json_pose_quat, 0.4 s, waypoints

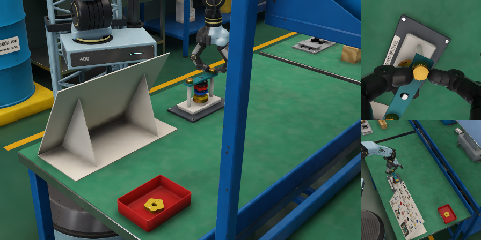R 433 363 978, 2 3 -100, 64 77 3, 18, tips 0 -22 157, 30 95 177, 0 19 159, -30 95 176. Base. Camera 1905 -309 1640, -83 31 -47, 34 94 2
{"arm": {"position": [0.433, 0.363, 0.978], "rotation": [0.002, 0.341, 0.940, 0.016], "gripper": 0.018, "thumb": [0.000, -0.022, 0.157], "index": [0.030, 0.095, 0.177], "middle": [0.000, 0.019, 0.159], "ring": [-0.030, 0.095, 0.176]}, "base": [0.000, 0.000, 0.000]}

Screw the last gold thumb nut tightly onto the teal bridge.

{"arm": {"position": [0.433, 0.362, 0.978], "rotation": [0.009, 0.660, 0.751, 0.014], "gripper": 0.003, "thumb": [0.000, -0.014, 0.154], "middle": [0.000, 0.007, 0.154]}}
